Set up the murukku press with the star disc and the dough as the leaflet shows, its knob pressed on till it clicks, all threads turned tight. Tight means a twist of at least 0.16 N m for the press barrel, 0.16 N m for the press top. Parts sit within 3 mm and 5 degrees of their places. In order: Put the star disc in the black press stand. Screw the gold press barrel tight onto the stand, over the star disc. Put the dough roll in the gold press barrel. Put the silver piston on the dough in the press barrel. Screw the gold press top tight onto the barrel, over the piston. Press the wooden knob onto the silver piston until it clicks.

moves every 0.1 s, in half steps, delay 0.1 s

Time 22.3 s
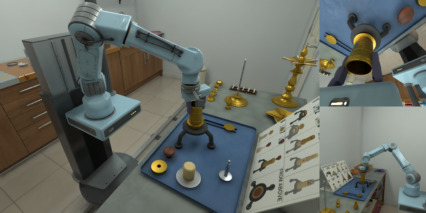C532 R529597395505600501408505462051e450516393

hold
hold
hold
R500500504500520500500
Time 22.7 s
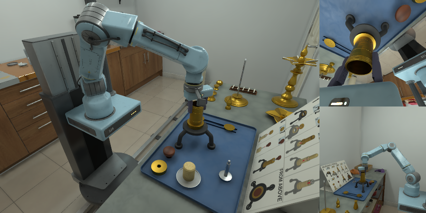C532 R529597395500600500407500464051e453516394

R500500509500546500500
R500502516500574500500e513474542
R503502520500594500500e522460575
R506500522500604500500e526466572
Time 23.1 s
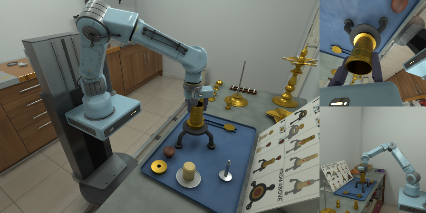C532 R529597398500600500400500505051e455511403

R511500520500604500500e523480552
R515500518500606500500e522490538
R519500515500608500500
R522500510502608501500
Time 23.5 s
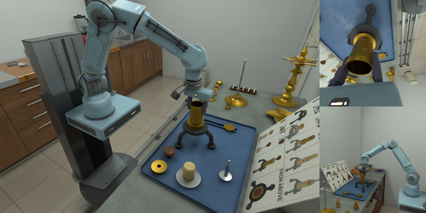C532 R530597402501600500426501567051e458508411

R524500507502608501500
R526502503502610501500
R526502499502610501500
R527502493502612501500
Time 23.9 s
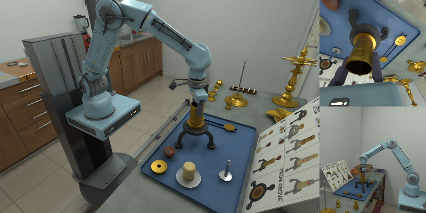C532 R535597404501600499499501600051e463508418

R525502489502610501500
R522500482503610499500
R519500479503610499500
R514502476503610499500
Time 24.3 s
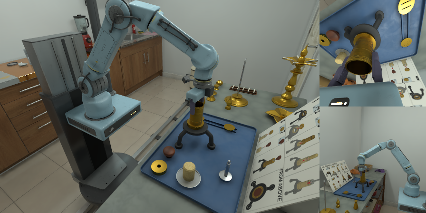C532 R540597402500600499574500567051e469509423

R510502474500612500500
R504500472500610500500e514508508
R500500472500610500500
R494500474500610500500
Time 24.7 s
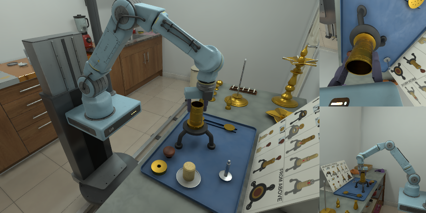C532 R541597398500600500600500491051e473511426

R491502476500610500500
R485502478502612501500
R482502483502612501500
R479502488502610501500
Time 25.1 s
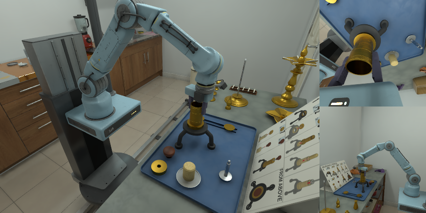C532 R539597393501600500560499420051e475511430

R479502493502610501500
R478502499502612501500
R477502503503614502500
R480502507503612502500
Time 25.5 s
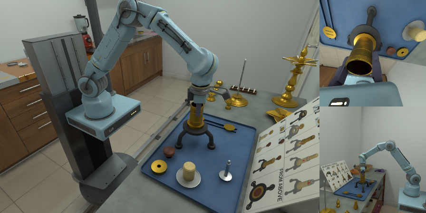C532 R534597392501600499482499402051e476510437

R483502513503612499500e506498533
R489502512503592499500e510502535
R494502510503566499500e527516550
R498502508503548499500e539528561
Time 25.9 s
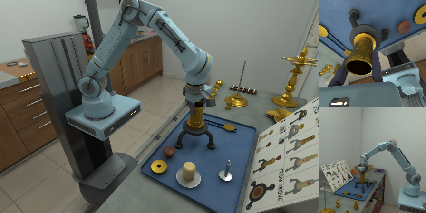C532 R530598394500600499418500443051e478510445

R501502503501528498500e527522541
R503502499
hold
hold
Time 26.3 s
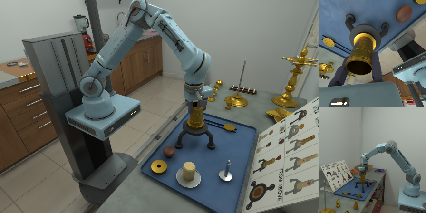C532 R529598395499600500407499462051e483514454

R500498500500500500500
hold
hold
hold
R501500498500500500511
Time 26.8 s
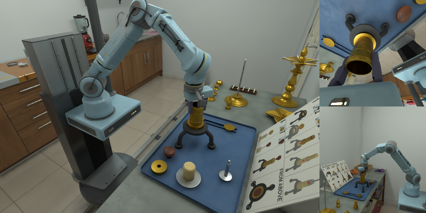C532 R529597395499600500407499462051e483514454

hold
hold
hold
R501502498501494498500
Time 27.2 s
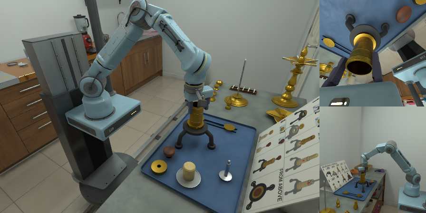C532 R529597395499600500407499462062e483514454

R499502493499478497500e505506503
R501502487498454499500e508508498
R509502484500420500500e500500475
R518500480500396500500e492494454
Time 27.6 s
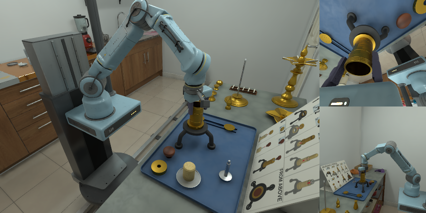C532 R529598394500600499416500446062e483514454

R523498483498388499500
R527498490498388499500
R528498495500388500500
R527500501500390500500
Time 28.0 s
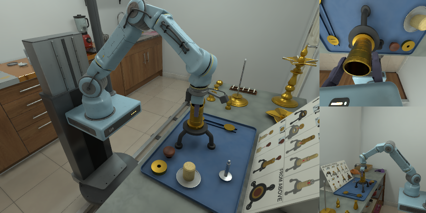C532 R534598391500600499481499402062e482513444

R527500509501388498500
R525500512501386498500
R522500517500388500500
R517500523498390499500
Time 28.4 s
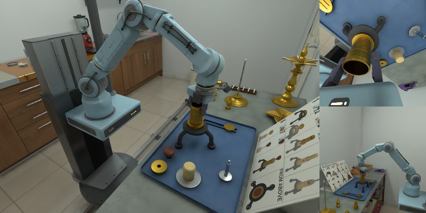C532 R540598392500600500570500428062e480513436

R512500528498390499500
R505500528500388500500
R500500528500388500500
R494500527498390499500
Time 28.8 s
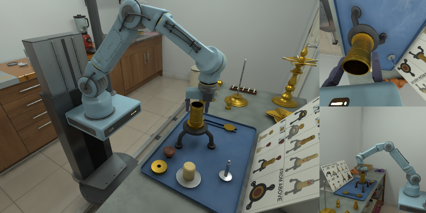C532 R543598397500600500600500494062e477512433

R490500526498388499500
R484500523500388500500
R477500519500388500500
R475500516500388500500
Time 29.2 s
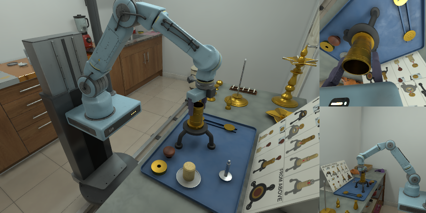C532 R540598403500600500562500578062e471508429

R473498510500388500500
R471500502500390500500
R472500496500390500500
R474500492500394500500
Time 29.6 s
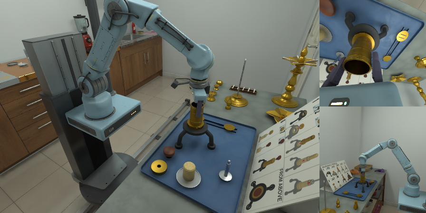C532 R535598405500600500493500600062e466506425

R476500486501394498500
R478500483501392498500
R484500479500396500500
R490500478500398500500
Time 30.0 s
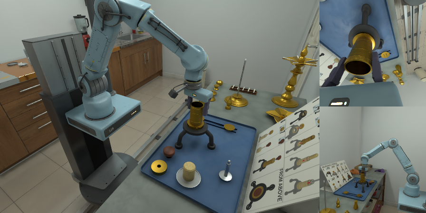C532 R529598402500600500417500556062e460506417

R494500474500398500500
R497500473501398498500
R501502478501412498500
R505500482500430500500
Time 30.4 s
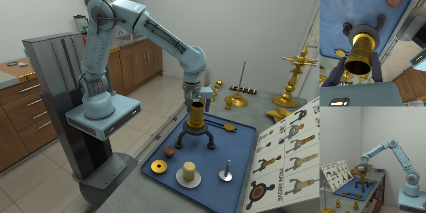C532 R528598397500600500400500492062e457507411

R506500490500456500500
R502500497500482500500
hold
hold
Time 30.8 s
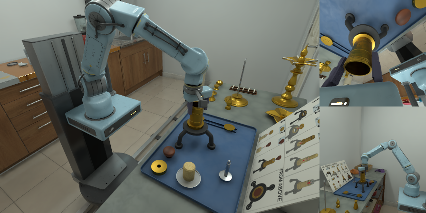C532 R529598394500600500410500457062e457509407

R503502502500500500460
R504500505500500500460
R502500504500500500460
R502500501500504500460
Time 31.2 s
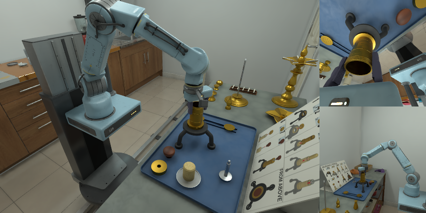C532 R529598395500600500410500457051e457509408

R500500504500522500490
R497500510500544500490
R498500515500572500490
R500500521500592500500
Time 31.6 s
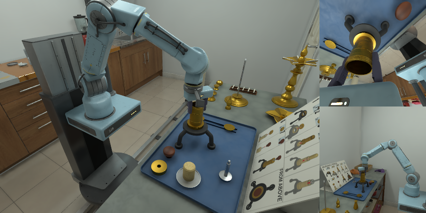C532 R529598397500600500402500480051e458508411

R504500521500600500500
R509500521500604500500
R512500519500604500500
R516500516499606502500
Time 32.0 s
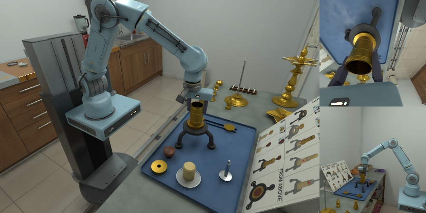C532 R529598401500600500411500545051e460506417

R520500514501606503500
R523500508502608501500
R525502505502608501500
R525502500502608501500
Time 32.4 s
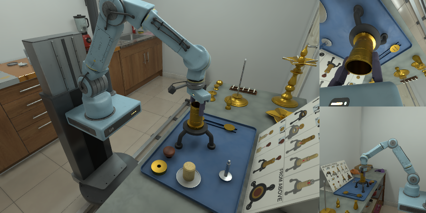C532 R534598404501600499480501598051e466506425

R525502493502610501500
R524502491502610501500
R521502484502610501500
R518502480502612501500
